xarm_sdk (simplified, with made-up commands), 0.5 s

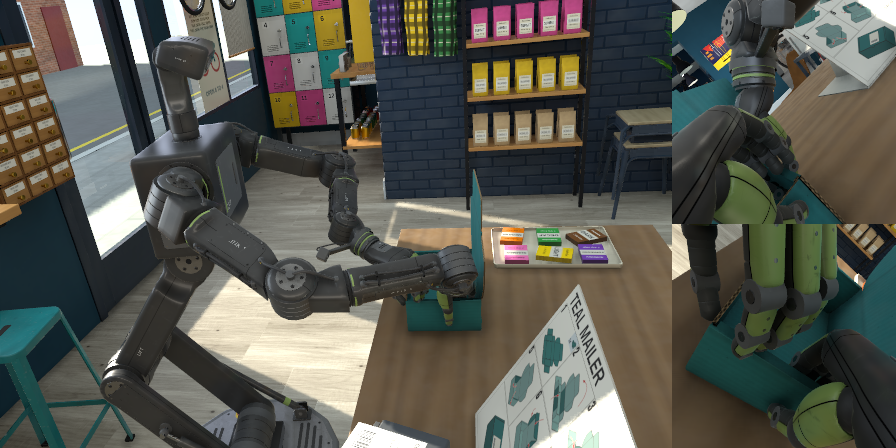R 574 -228 853, -1 5 -100, 14 99 5, 5, tips 16 41 123, 21 60 126, 4 61 126, -12 62 121, -28 62 109. L 495 -210 901, 40 -35 -85, -62 58 -52, 34, tips 14 -21 124, 21 -71 126, 4 -69 127, -12 -72 121, -27 -73 109. Base. Camera 454 -1209 1523, -9 91 -40, 99 4 -12
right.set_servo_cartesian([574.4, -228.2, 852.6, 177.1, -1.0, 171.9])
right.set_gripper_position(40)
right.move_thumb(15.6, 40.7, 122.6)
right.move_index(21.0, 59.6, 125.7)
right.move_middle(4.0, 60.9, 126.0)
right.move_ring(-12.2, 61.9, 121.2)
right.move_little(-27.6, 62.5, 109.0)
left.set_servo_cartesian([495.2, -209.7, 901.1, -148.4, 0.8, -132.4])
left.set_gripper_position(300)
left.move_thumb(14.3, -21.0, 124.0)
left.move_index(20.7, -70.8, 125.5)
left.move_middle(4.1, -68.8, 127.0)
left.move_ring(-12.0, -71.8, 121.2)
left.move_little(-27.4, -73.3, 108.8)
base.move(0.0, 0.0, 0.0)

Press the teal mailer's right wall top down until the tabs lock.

right.set_servo_cartesian([574.2, -229.1, 850.9, 177.2, -1.0, 171.7])
right.set_gripper_position(1)
right.move_thumb(16.3, 56.2, 116.1)
right.move_index(20.5, 50.4, 122.6)
right.move_middle(4.4, 56.0, 124.3)
right.move_ring(-12.0, 60.1, 120.6)
right.move_little(-27.4, 62.0, 109.2)
left.set_servo_cartesian([495.4, -206.3, 883.1, -149.2, 0.5, -132.4])
left.set_gripper_position(265)
left.move_thumb(14.3, -23.9, 124.3)
left.move_index(20.6, -71.1, 125.6)
left.move_middle(4.0, -66.1, 125.0)
left.move_ring(-12.1, -71.8, 121.2)
left.move_little(-27.4, -73.1, 108.8)
base.move(0.1, 0.0, 0.0)
